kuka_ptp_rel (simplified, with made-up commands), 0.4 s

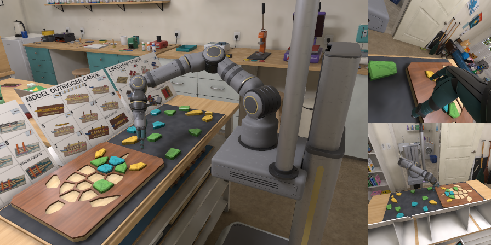R joints 29 62 70 87 -20 66 -85, 444 206 83, 0 1 -100, -49 87 0, 51, tips 12 -4 105, 13 83 105, 5 36 61. Torso joints 504. Base. Camera -137 915 589, 44 -78 -44, -88 -47 -4

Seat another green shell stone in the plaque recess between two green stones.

PTP_REL {A1 8.59, A2 2.39, A3 -2.77, A4 -3.93, A5 -0.55, A6 3.00, A7 -5.28}
GRIP(50.9)
